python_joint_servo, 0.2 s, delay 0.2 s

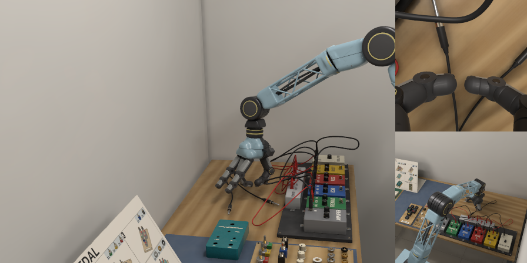R joints 17 33 12 90 1 58 -59, 767 -68 52, 0 13 -99, 62 78 10, 9, tips 0 -18 157, 30 120 161, 0 14 158, -30 123 159. Torso joints 320. Base. Camera 241 1500 722, 41 -87 -27, -91 -41 -5
arm.servo_j([0.299, 0.573, 0.216, 1.575, 0.019, 1.019, -1.032])
arm.gripper.move(0.009)
arm.move_thumb(0.000, -0.018, 0.157)
arm.move_index(0.030, 0.120, 0.161)
arm.move_middle(0.000, 0.014, 0.158)
arm.move_ring(-0.030, 0.123, 0.159)
torso.move(0.320)
base.move(0.000, 0.000, 0.000)

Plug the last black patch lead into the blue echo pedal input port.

arm.servo_j([0.310, 0.578, 0.221, 1.570, 0.008, 1.038, -1.075])
arm.gripper.move(0.005)
arm.move_thumb(0.000, -0.015, 0.156)
arm.move_index(0.030, 0.123, 0.159)
arm.move_middle(0.000, 0.012, 0.159)
arm.move_ring(-0.030, 0.124, 0.157)
